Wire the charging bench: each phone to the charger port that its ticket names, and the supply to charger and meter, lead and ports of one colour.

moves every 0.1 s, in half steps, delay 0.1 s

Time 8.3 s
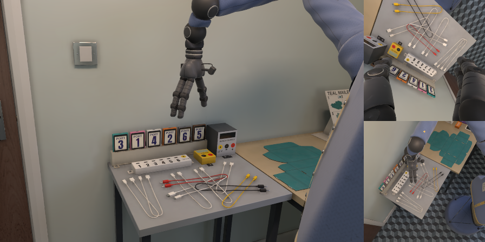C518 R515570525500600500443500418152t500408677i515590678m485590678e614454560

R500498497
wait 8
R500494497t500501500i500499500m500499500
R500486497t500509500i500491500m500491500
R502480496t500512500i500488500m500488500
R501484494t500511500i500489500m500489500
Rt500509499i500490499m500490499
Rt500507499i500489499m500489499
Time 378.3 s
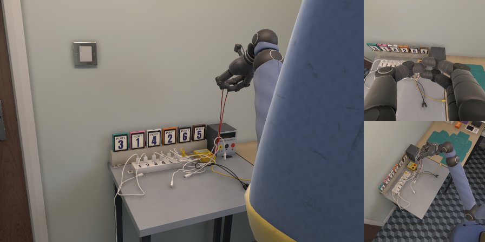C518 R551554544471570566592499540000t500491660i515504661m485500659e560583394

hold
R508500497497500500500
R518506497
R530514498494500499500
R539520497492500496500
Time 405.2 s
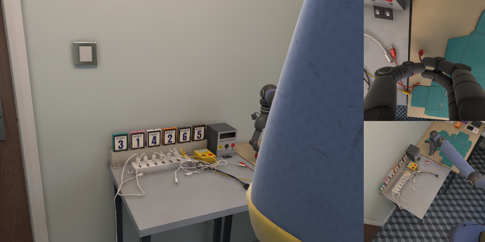C518 R600632569500600499589500546000t500491659i515504660m485503660e602570438

R508540480
R509534481
R507528483
R504520485
R502510489
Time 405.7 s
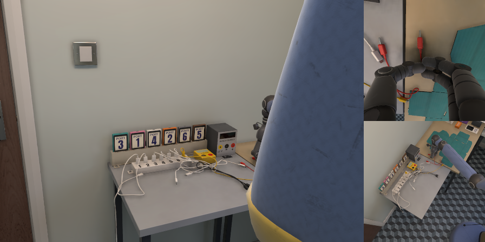C518 R602641565500600499589500546000t500491659i515504660m485503660e603573433

R501502494t500501498i500501498m500502499
Rt500493499i500510499m500511500
Rt500487500i500516500m500517500
Rt500487501i500516501
Ri500510501
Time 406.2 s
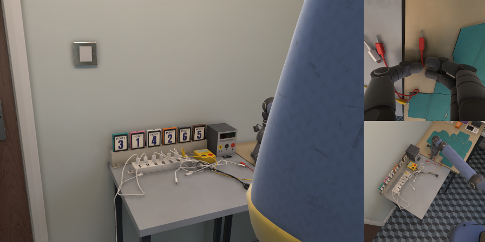C518 R602642565500600499589500546014t500480659i515517660m485517660e603573433

Ri500504500
hold
hold
hold
hold
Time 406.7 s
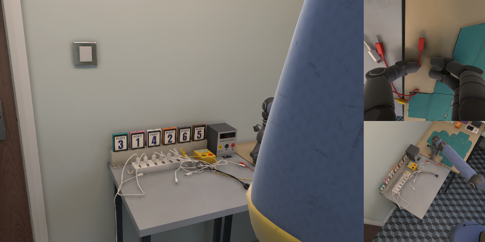C518 R602642564500600499589500546021t500477659i515521660m485521660e603573433

hold
R500494497
R500484497
R500472497
R499456498
R499448498
R499450498
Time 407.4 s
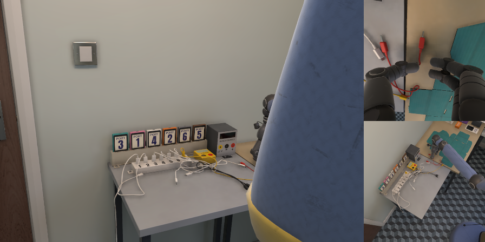C518 R602636564500600500589500546021t500477659i515521660m485521660e602573433

R502458499
R502474499
hold
hold
hold
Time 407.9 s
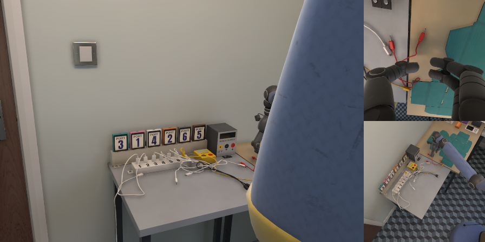C518 R602630565500600500589500546021t500477659i515521660m485521660e602573433

hold
hold
hold
hold
hold
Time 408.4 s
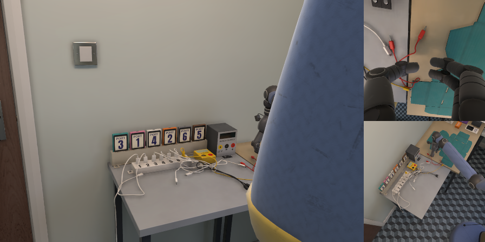C518 R602630565500600499589500546021t500477659i515521660m485521660e602573433

R494486487t500502500i500498500m500499500
R489476474500498500500
R479466453500496500500
R471462435502492499500e476524456
R456466414502490496500e478534435
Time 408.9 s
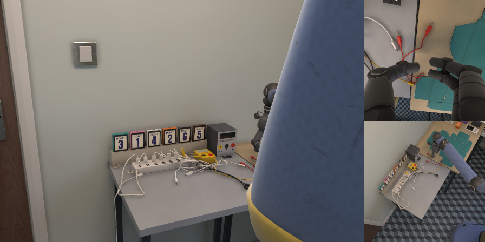C518 R598624556501600500587499549018t500479659i515519660m485520660e599577426

R449474397503488490500e491542418
R445486385502484489500e503544407
R445494382502482489500e509540405
R445500385503484490500e511532409
R446504389500486493500e509528415
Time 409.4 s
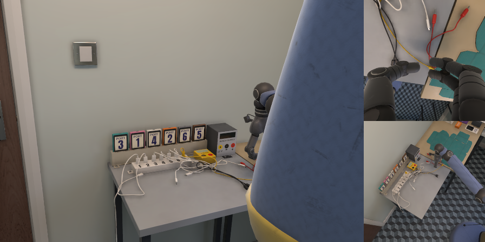C518 R584621528510599505579489560018t500479659i515519660m485520660e600588400

R454514405495488503500e477520426
R465528427490490514500e442514439
R476538453490494517500e434506459
R486542473492496513500e451502476
R496534488
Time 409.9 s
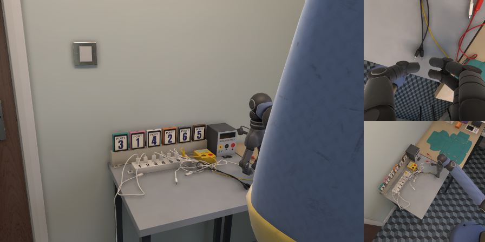C518 R576629512501600501575499566018t500479659i515519660m485520660e590592385

R501522494
R502510496500500500500
hold
hold
hold
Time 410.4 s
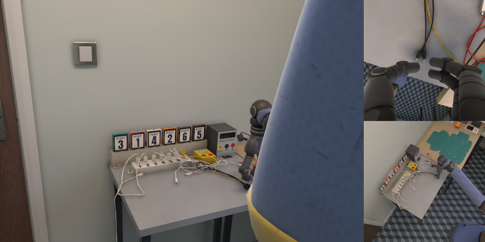C518 R576632511500600500575500567018t500479659i515519660m485520660e590592384

hold
R507502493
R512510486500498500500
R518520480501496502500
R517526478501496502500
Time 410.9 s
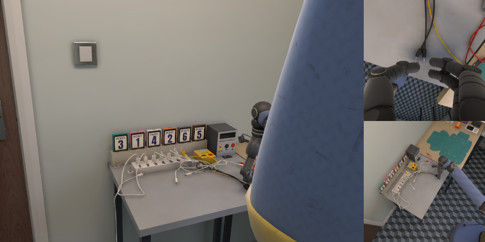C518 R578635509500600500574500568018t500479659i515519660m485520660e590593381

R513530481
R508528487502498499500
R503524493
R500518497
R500510497500500500500
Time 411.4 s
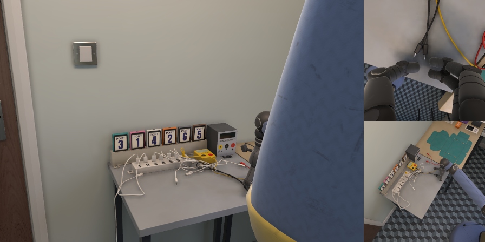C518 R580642507500600501573500569018t500479659i515519660m485520660e593593378

R500504500
R492500506
R485498513
R481496518
R480496519
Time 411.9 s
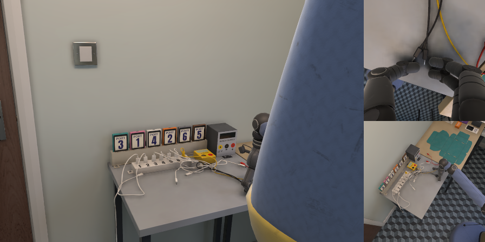C518 R578643510500600500573500569018t500479659i515519660m485520660e593593381

R480496519
R481496518
R483496517
R480496517
R480496517
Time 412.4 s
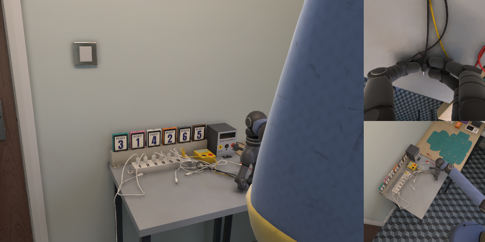C518 R573643515500600500573500569018t500479659i515519660m485520660e592592386

R483496517
R491496509
R497496500
hold
hold
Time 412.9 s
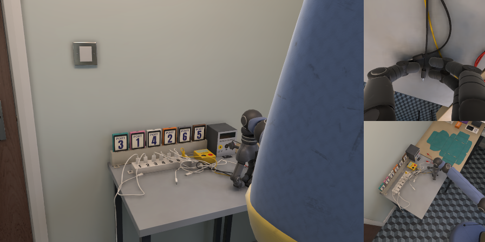C518 R570643517500600500573500569018t500479659i515519660m485520660e592591389

hold
R500498497
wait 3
R500498497
R500502497
R500506497
R500508497
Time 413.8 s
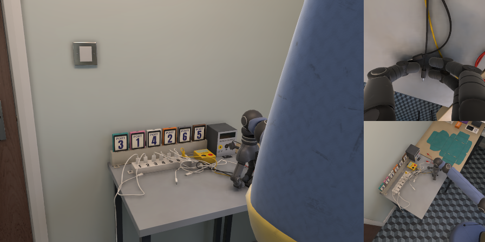C518 R570643517500600501573500569018t500479658i515519660m485519659e592591389

Rt500504500i500496500m500496500
Rm500496501
Ri500496501
Rt500503501i500496501m500496501
Rt500503501m500496501
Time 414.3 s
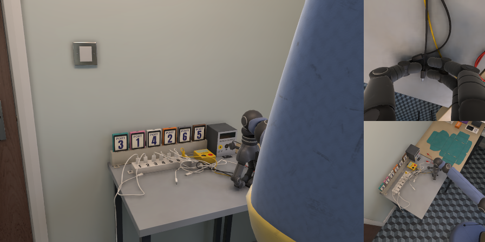C518 R571643518500600501573500569010t500483658i515515659m485516659e592591389

hold
Rt500501499i500499500m500499500
R499506496t500506496i500495497m500495497
Rt500512493i500490495m500490495
Rt500512493i500490495m500489495
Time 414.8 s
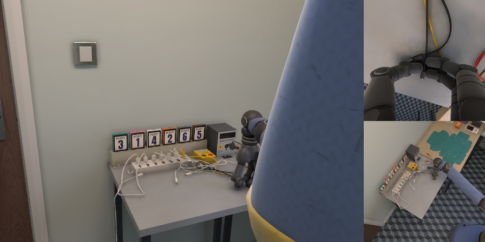C518 R571644518500600501573500569002t500487656i515510657m485513658e592591389

R500504493
R503504490t500509496i500494498m500490497
R503504490t500510496m500489497
R503506493t500510495i500494498
Rt500511494i500493497m500488496
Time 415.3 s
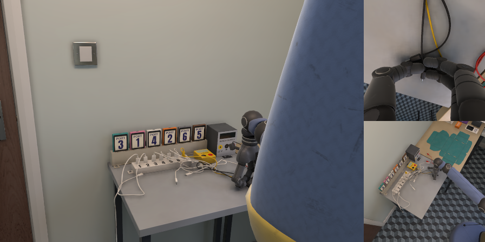C518 R571644517500600501573499569000t500489656i515507657m485513658e593591389

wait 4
R503508493
hold
hold
R503502493
R501496494
R497480500
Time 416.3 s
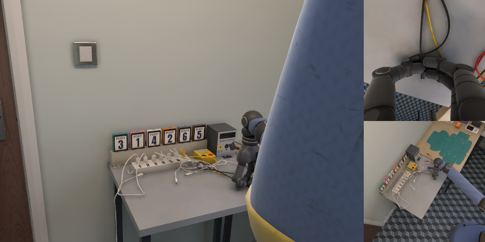C518 R571644517500600500573500569000t500489656i515506658m485512658e593591388

R493464507501502502500
R479450525506504501500t500509496i500495498m500489496
R465446544508506501500t500505498i500498499m500492497
R452448566514508502500i500499500m500493498
R444454579518512502500t500505498i500498499m500492497
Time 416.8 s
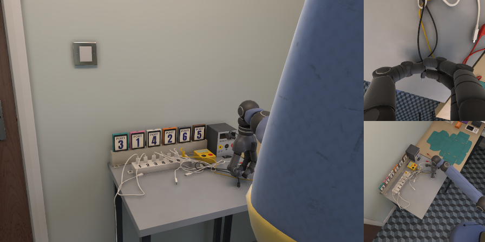C518 R564633526499600506575497566000t500488657i515507658m485513660e591589396

R440458582528514505500t500506497
R444458577539516509500t500508496i500496498m500490495
R452462561553516516500t500509495i500495497m500489494
R462462549564514521500t500510494i500494497m500488494e589514459
R468468538570510526500t500512493i500493496m500486493
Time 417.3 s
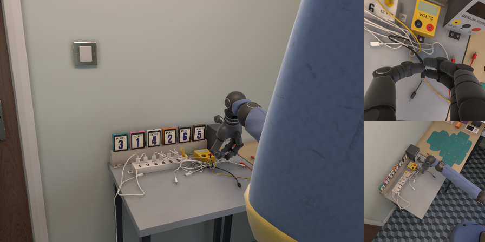C518 R550623546493591542584483551000t500489657i515506658m485513661e603589399

R472472533571508531500t500513492i500492495m500485492
R471482528568504533500
R469486529565498532500e532512438
R468492530562494532500e516510454
R468500530556490534500e506506471
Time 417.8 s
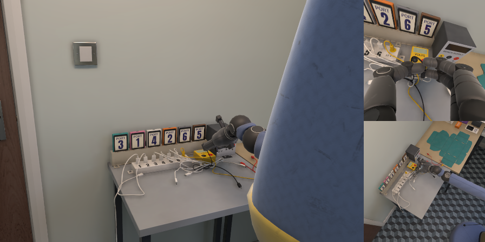C518 R541617557473545585591482538000t500489657i515506658m485513661e616592385

R465508530552488534500e497502492
R466514529546488531500
R470518524539490524500
R477516516529494516500
R486514508516498508500
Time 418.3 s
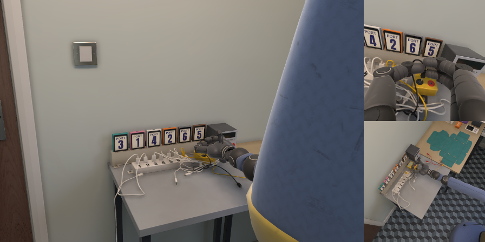C518 R533620565460511591591488541000t500489657i515506658m485513661e613592386

R494508502508500504500t500511493i500493496m500487493
Rt500508496i500496498m500489495
Rt500505498i500498500m500492497
hold
Ri500498499m500491496
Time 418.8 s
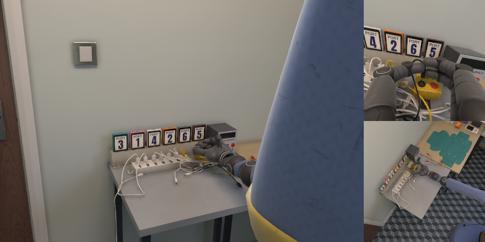C518 R533622565460507591591488540000t500489658i515506659m485513661e611592387

hold
hold
hold
hold
hold
